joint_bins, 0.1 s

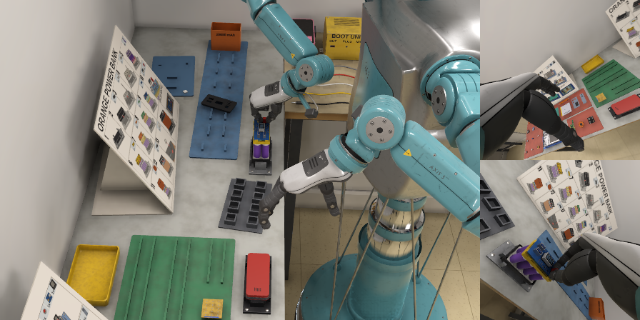R joints 94 18 -121 133 49 -108 127, 340 -148 933, -4 -32 -95, 97 -23 4, 0, tips 15 36 125, 16 55 125, 7 45 63. L joints 11 82 27 124 82 -89 31, 392 409 1179, 0 0 -100, -100 0 0, 96, tips 15 12 123, 21 -106 124, 4 -106 125. Torso joints 351. Base. Camera 620 1152 1997, -12 -73 -67, -99 16 1

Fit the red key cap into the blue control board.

133 126 127 130 132 130 131 0 128 128 128 128 128 128 128 128 128 128 127 129 128 128 127 128 255 128 128 128 128 128 128 128 128 128 128 128 128 128
